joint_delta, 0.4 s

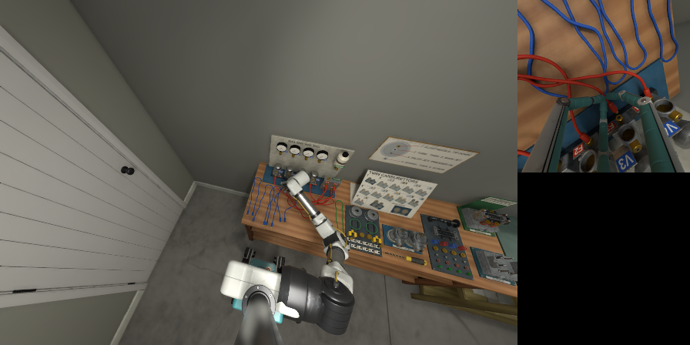R joints 37 21 -53 94 38 -82 22, 621 -40 50, 24 21 -95, 84 45 31, 0, tips 0 -3 199, 10 6 200, -5 2 200. Torso joints 536. Base. Camera 41 11 1185, 49 13 -86, 25 -97 0

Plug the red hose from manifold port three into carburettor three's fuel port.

R514493502471508509485542t500525488i466480481m533482481 B500500500
